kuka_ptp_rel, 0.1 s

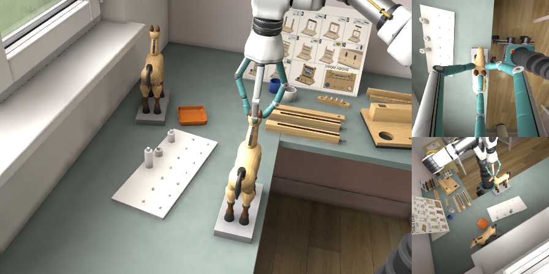R joints 117 46 -84 133 114 -94 -62, 436 -105 987, -1 1 -100, -87 49 2, 27, tips 0 -20 198, 16 10 199, -17 11 198. Torso joints 248. Base. Camera 366 727 1535, 17 -78 -60, -97 -25 5

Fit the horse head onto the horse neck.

PTP_REL {A1 2.17, A2 1.04, A3 0.21, A4 0.22, A5 0.91, A6 -0.81, A7 -0.61}
GRIP(29.5)
SET_thumb({thumb_x 0.0, thumb_y -1.5, thumb_z 0.3})
SET_index({index_x 1.4, index_y 1.2, index_z 0.2})
SET_torso({t1 -0.9})
